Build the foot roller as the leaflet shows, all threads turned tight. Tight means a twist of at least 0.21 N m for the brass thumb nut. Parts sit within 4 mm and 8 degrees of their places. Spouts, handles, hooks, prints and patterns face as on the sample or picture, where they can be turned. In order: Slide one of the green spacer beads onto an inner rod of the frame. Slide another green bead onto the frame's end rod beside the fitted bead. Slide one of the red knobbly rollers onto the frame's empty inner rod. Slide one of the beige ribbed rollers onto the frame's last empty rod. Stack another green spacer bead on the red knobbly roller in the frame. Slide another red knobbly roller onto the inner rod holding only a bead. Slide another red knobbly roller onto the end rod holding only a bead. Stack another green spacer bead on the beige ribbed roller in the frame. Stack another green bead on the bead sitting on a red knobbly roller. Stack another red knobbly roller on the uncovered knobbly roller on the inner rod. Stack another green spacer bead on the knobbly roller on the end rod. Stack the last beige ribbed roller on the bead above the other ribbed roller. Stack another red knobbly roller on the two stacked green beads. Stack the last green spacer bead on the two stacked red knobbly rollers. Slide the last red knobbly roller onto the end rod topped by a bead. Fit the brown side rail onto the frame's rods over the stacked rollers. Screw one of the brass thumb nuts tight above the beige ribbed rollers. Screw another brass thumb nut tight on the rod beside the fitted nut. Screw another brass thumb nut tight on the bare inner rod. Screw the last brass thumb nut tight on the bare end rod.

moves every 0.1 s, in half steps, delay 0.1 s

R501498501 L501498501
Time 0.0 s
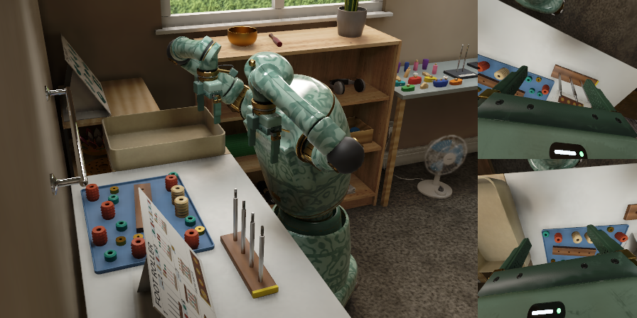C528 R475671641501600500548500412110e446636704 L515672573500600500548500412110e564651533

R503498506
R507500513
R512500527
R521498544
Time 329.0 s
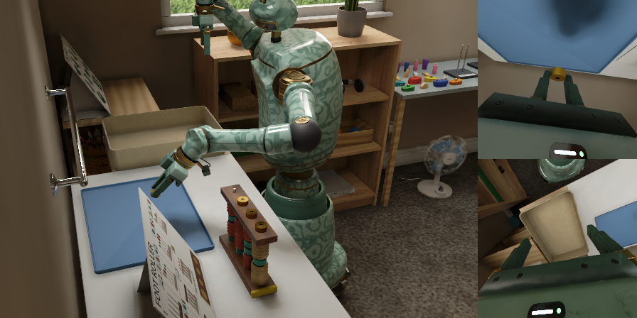C528 R469636714500600500515500401110e468602783 L441702570434575492516503401028e550650560

L588442469504482502500e595504513
L589440482502486499500e590512520
L592442487502482495500
L595448485504476491500
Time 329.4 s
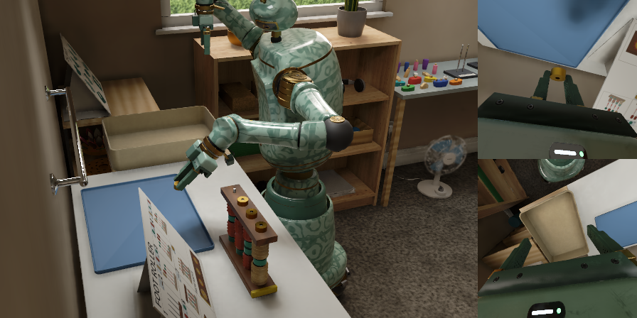C528 R469636714500600500515500401110e468602783 L458691564434573485528506404028e566651563

L594460479503466489500
L592474471502456487500
L581484465500452488500e532496516
L573490466499454489500
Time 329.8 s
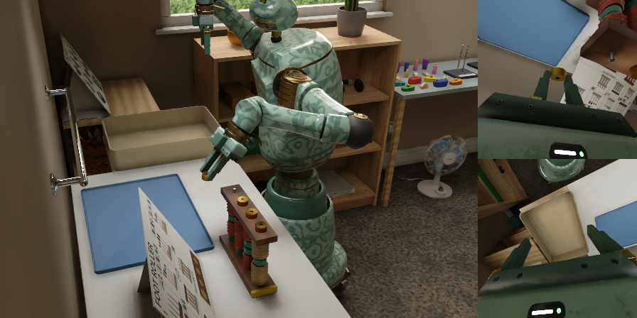C528 R469636714500600500515500401110e468602783 L481682559446578469555504417028e582650569

L563494469500458491500
L554496474498464492500
L538496481499474494500
L523498487500484496500
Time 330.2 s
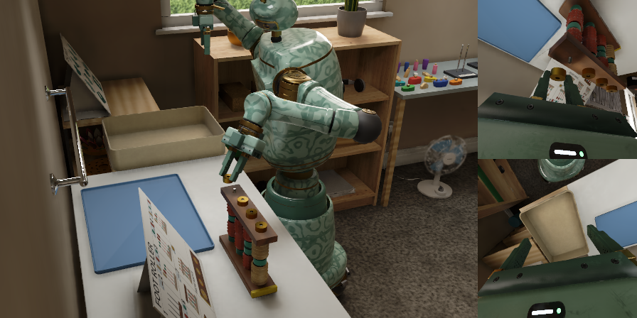C528 R469636714500600500515500401110e468602783 L492680553460580455575500434028e585648571

L510498494499492498500
hold
hold
hold
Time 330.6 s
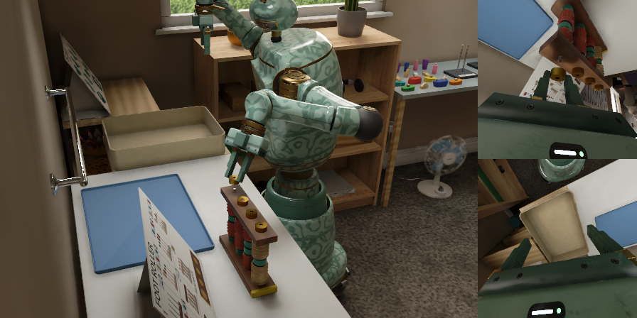C528 R469636714500600500515500401110e468602783 L495680551465581452580499440028e585647571

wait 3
L501510502
L502520503
L502522503e501508502
L502520503502500499500
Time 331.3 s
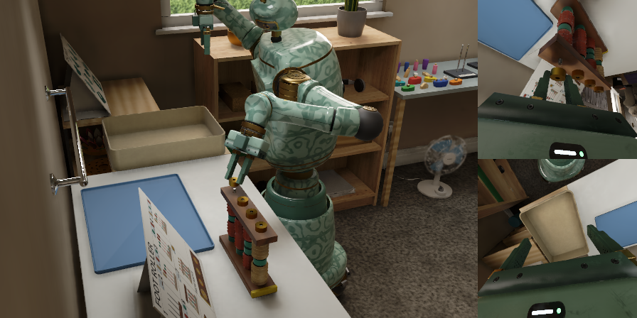C528 R469636714500600500515500401110e468602783 L495683552465581452580499440028e586648572

L501514502
L500512500
L500510500
L503508501
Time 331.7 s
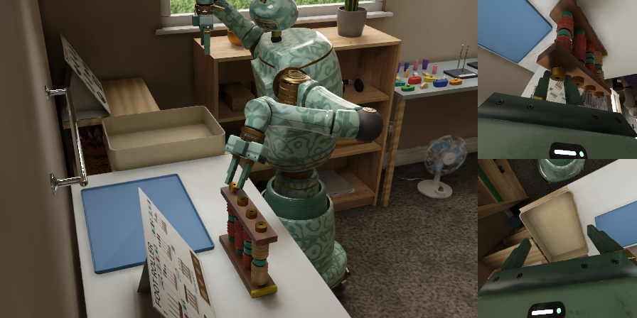C528 R469636714500600500515500401110e468602783 L495686552466581453580499440028e586648572

L501504502
hold
hold
L500502500500500500514
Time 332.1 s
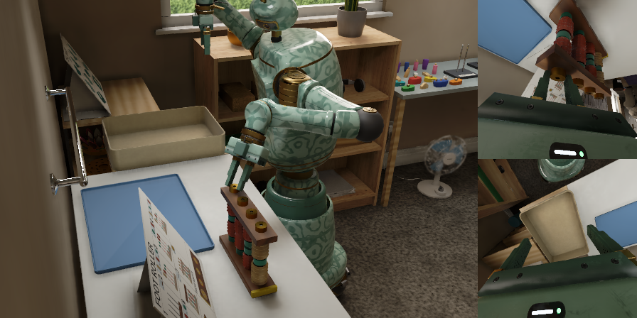C528 R469636714500600500515500401110e468602783 L495687552466581453580499440028e586648572

hold
hold
hold
L501498502503496501500
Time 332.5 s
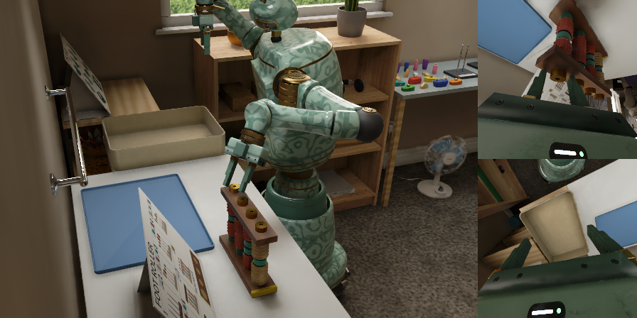C528 R469636714500600500515500401110e468602783 L495688552466581453580499440042e586648572

L501500502510490501500
L501502502520480503500
L503502501529468502500
L503502501535460501500e473492485
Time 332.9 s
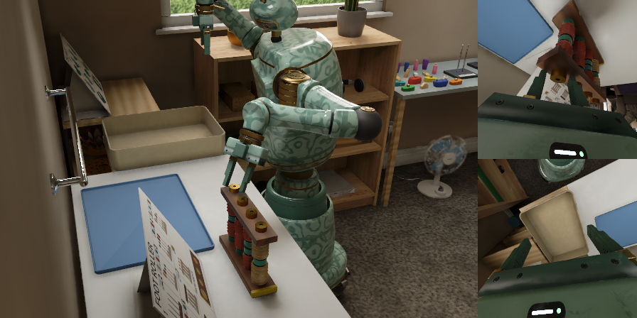C528 R469636714500600500515500401110e468602783 L496688552470585458586506450042e584647571

L501502502535458501500
L501502502534456499500
L502502503532456496500
L502500503531456494500
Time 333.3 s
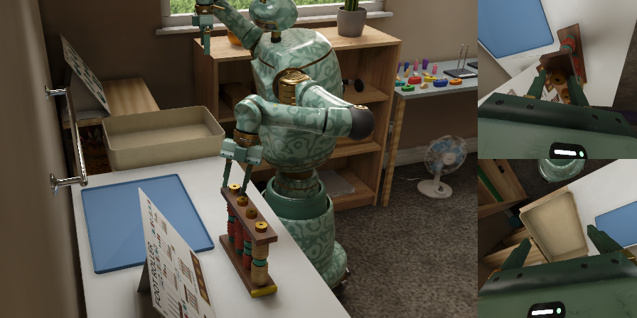C528 R469636714500600500515500401110e468602783 L496689552481595473597514483042e579645568

L501500502530454492500e464496486
L503502501527454491500
L504502502525454488500
L502500503521460488500
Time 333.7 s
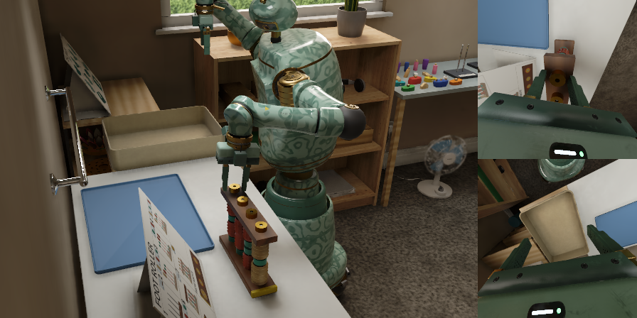C528 R469636714500600500515500401110e468602783 L496689552494599490598508520042e572643565

L501498502516470491500
L501498502509482495500
hold
hold
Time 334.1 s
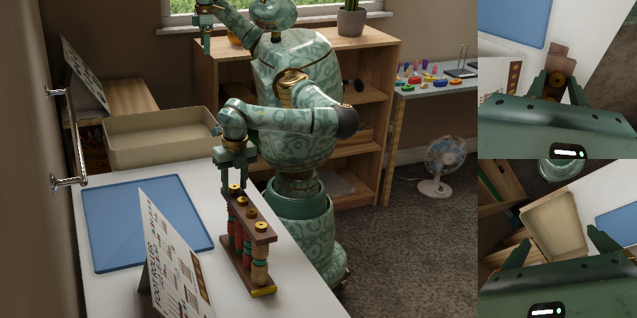C528 R469636714500600500515500401110e468602783 L496689553501600500592500539042e567642564

L502500499500500500460
L502500499500500500460
L501500502500500500472
hold
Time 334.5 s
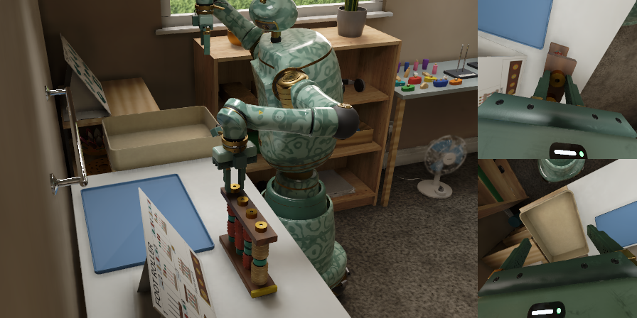C528 R469636714500600500515500401110e468602783 L496689553501600500592500539028e567642564

L501500502500508500500
L501500502500544500500
L503500501500582500500e499514498
L503500501500600500500
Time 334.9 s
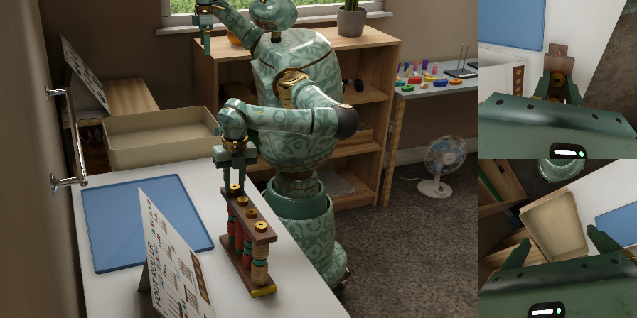C528 R469636714500600500515500401110e468602783 L496689553501600500598500518028e567642563

L500500500500604500500
L500500500500604500500
L500500500500604500500
L500500500500604500500e499516498
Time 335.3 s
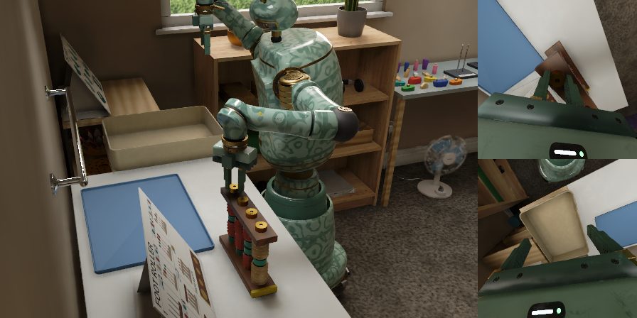C528 R469636714500600500515500401110e468602783 L496689553501600500583499444028e567644563

L500500500500604500500
L500500500500604500500
L500500500500604500500
L500500500500604500500
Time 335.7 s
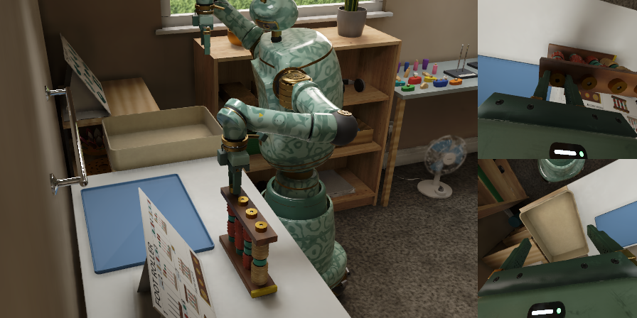C528 R469636714500600500515500401110e468602783 L496689553501600500519500402028e566646563

L501500502500604500500e497510499
L499500503500604500500
L499500503500606500500
L499500503500604500500e499510498
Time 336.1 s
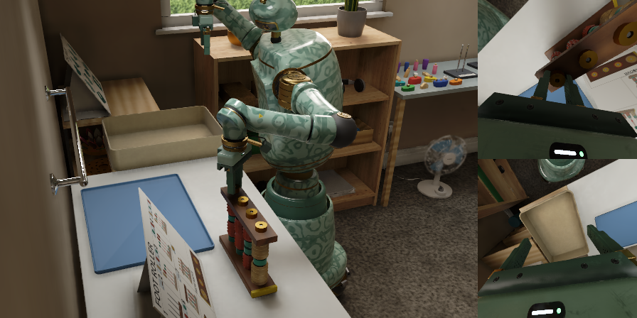C528 R469636714500600500515500401110e468602783 L496689553501600500444500417028e566648563

L501500502500604500500
L501500502500604500500
L501500502500604500500e499512498
L501500502500604500500
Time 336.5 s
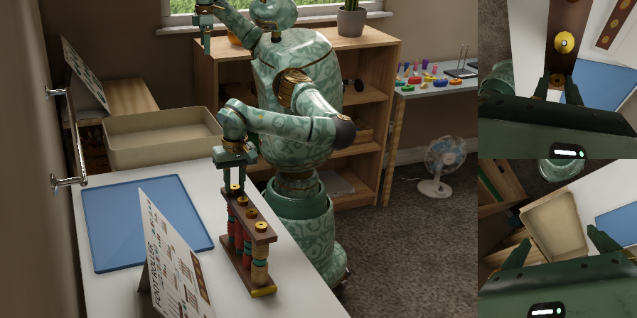C528 R469636714500600500515500401110e468602783 L496689553501600499402501481028e566649563

L501500502500604500500
L501500502500604500500
Re499500498 L502500503500604500500e498514501
L502500503500606500500
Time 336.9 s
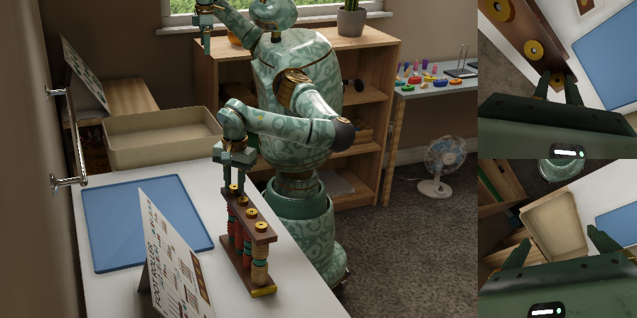C528 R469636714500600500515500401110e468602783 L496689553501600499417501556028e565651563

L501500502500604500500
L501500502500604500500
L501500502500604500500e497512502
L503500501500604500500
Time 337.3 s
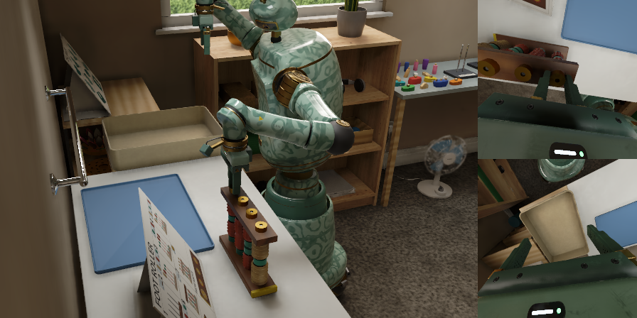C528 R469636714500600500515500401110e468602783 L496689553500600499481501598028e565653563

L503500501500596500500
L503500501500560500500
L503500501500522500500
hold
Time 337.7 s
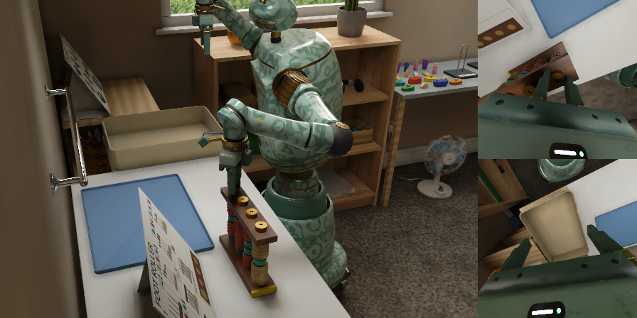C528 R469636714500600500515500401110e468602783 L496689553500600500536500593028e564655563

hold
L503500501500500500514
hold
L503500501500498500500
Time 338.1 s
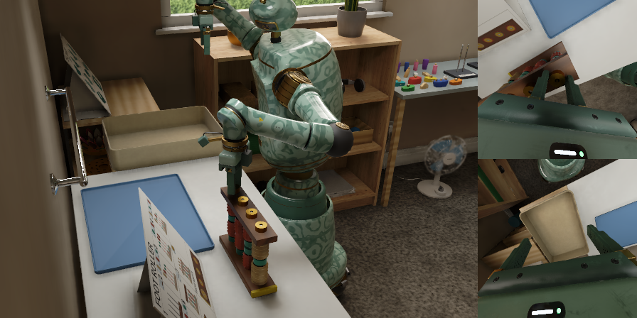C528 R469636714500600500515500401110e468602783 L496690553500600500537500593042e564655563

hold
L500500500500492500500
L500498500500454500500e498502501
L500498500500414500500
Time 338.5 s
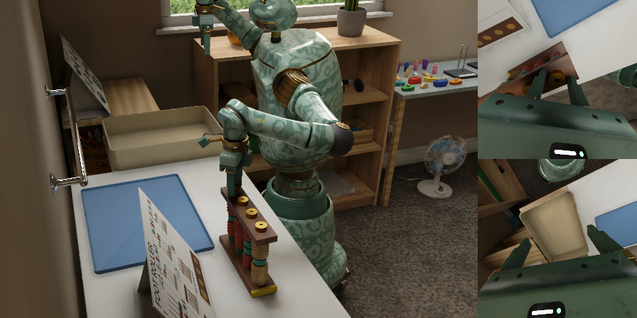C528 R469636714500600500515500401110e468602783 L496690553500600500523500597042e564655563

L501500502500398500500
L501500502500394500500
L500498500500392500500e501494502
L500498500500392500500
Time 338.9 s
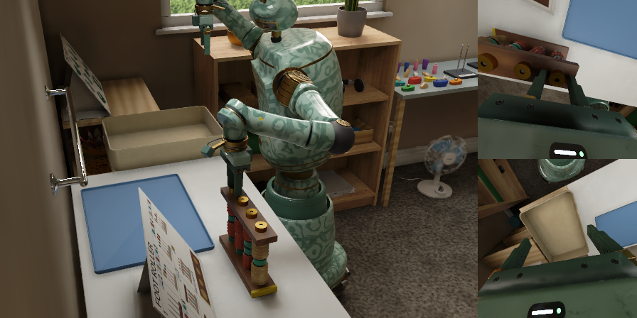C528 R469636714500600500515500401110e468602783 L496690553501600500456501590042e565653563

L500500500500394500500
L502500499500394500500
L501498502500394500500e503492501
L501498502500394500500
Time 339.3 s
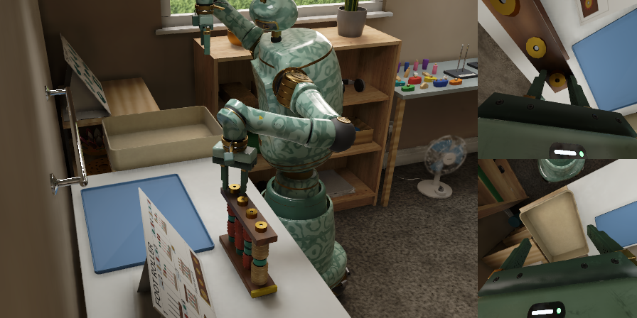C528 R469636714500600500515500401110e468602783 L496689553501600500402501521042e565651563

L500500500500392500500
L502500499500392500500e502498499
L502498499500394500500
L501498502500394500500
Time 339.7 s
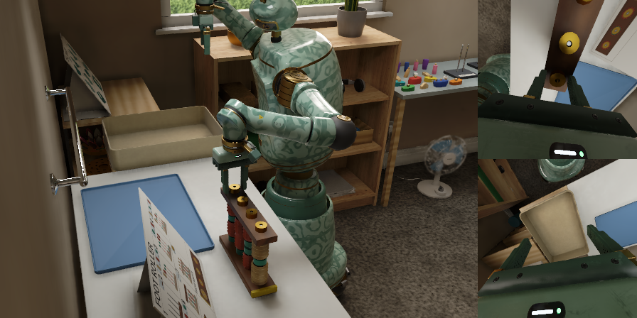C528 R469636714500600500515500401110e468602783 L496689553501600500412500452042e566650563

L501500502500394500500
L500500500500392500500
L500498500500392500500e500496500
L501498502500394500500
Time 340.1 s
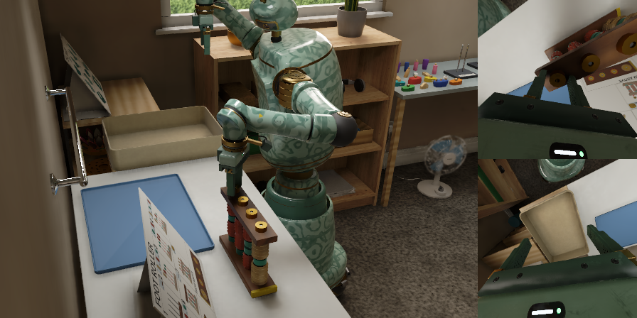C528 R469636714500600500515500401110e468602783 L496689553501600499474500403042e566647563

L501500502500394500500
L500500500500392500500
L502498499500394500500e500494500
L501498502500394500500
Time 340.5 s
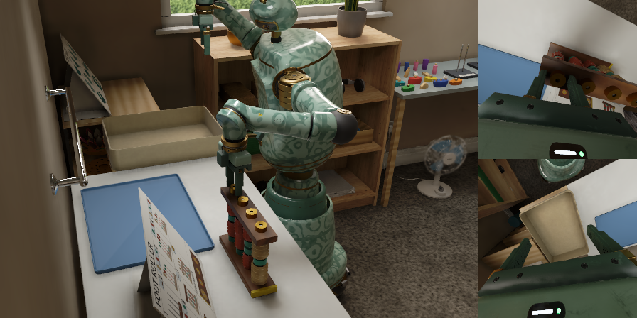C528 R469636714500600500515500401110e468602783 L496689553501600499559499420042e566645563

L501498502501392502500
L500500500500392500500e503494501
L500498500500394500500
L500498500500402500500
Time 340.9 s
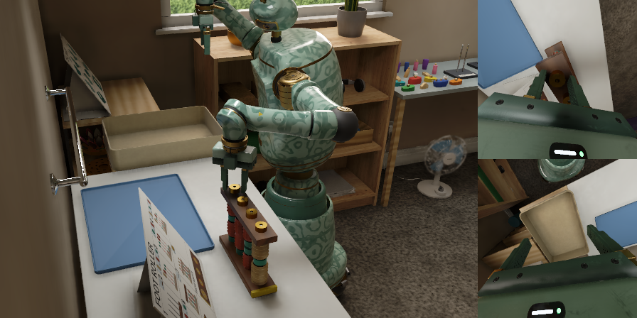C528 R469636714500600500515500401110e468602783 L496689553501600500599499487042e566644563

L503500501500438500500
L503500501498478501500
hold
L500498500500500500460
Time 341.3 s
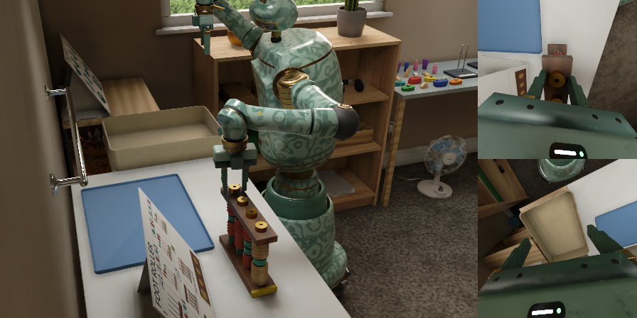C528 R469636714500600500515500401110e468602783 L496689553501600499599499515042e567642563

L500498500500500500460
L500500500500500500469
hold
L501500502500508500500
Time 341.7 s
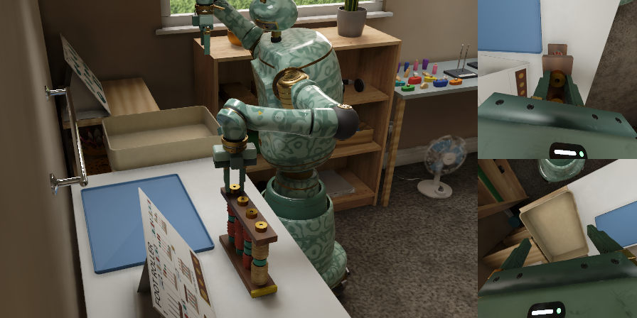C528 R469636714500600500515500401110e468602783 L496689553501600499599499515028e567642563

L501500502500546500500e502512499
L500500500500586500500
L500500500500604500500
L500500500500606500500
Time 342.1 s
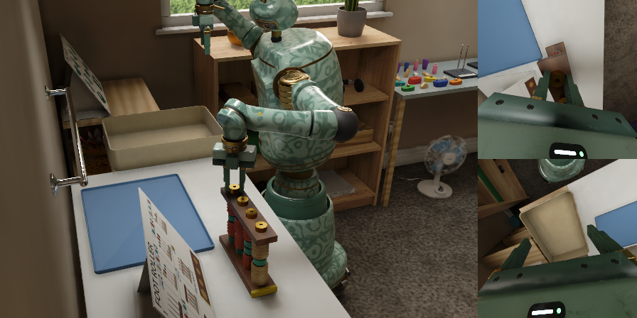C528 R469636714500600500515500401110e468602783 L496689553501600499593499463028e567644563

L500500500500606500500e497510499
L500500500500606500500
L500500500500608500500
L500500500500608500500e499514498
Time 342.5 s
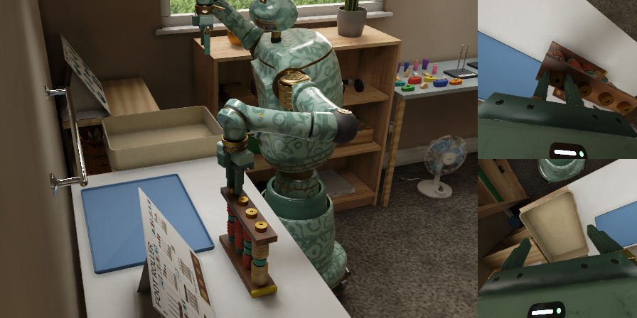C528 R469636714500600500515500401110e468602783 L496689553501600499538499408028e566646563

L500500500500608500500
L501500502500606500500
L501500502500606500500
L499500503500608500500e497508499
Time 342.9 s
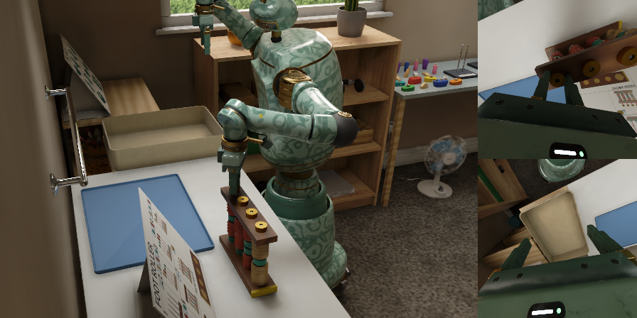C528 R469636714500600500515500401110e468602783 L496689553501600499460500408028e566648563

L499500503500608500500
L499500503500608500500
L501500502500608500500e496512498
L501500502500608500500
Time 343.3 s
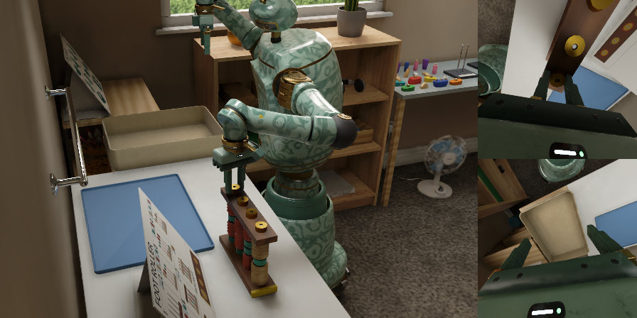C528 R469636714500600500515500401110e468602783 L496690553500600500410500457028e566649563

L501500502500606500500
L501500502500606500500
Re499500498 L501500502500606500500e497512499
L501500502500608500500
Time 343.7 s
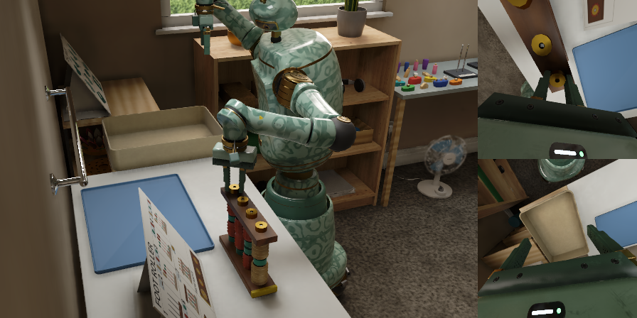C528 R469636714500600500515500401110e468602783 L496690553501600500406501535028e566651563

L501500502500608500500
L501500502500608500500e498512501
L501500502500606500500
L501500502500608500500
